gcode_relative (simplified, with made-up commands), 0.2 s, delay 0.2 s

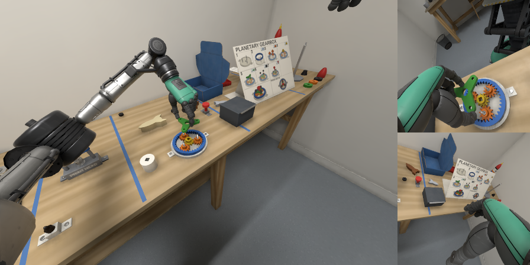R 520 -142 388, 0 1 -100, 99 16 1, 96, tips 15 -12 123, 21 106 124, 4 106 125, -13 107 122, -28 104 102. L 557 186 115, 0 1 -100, 48 88 1, 38, tips 15 -10 125, 15 -82 125, 7 -44 67, -10 -41 59, -22 -41 53. Base. Camera 205 23 384, 72 23 -66, 25 -97 -7

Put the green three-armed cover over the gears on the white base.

T2 G91 G1 X0.1 Y1.0 Z-4.0 A0.0 B0.0 C-1.5 S22.8
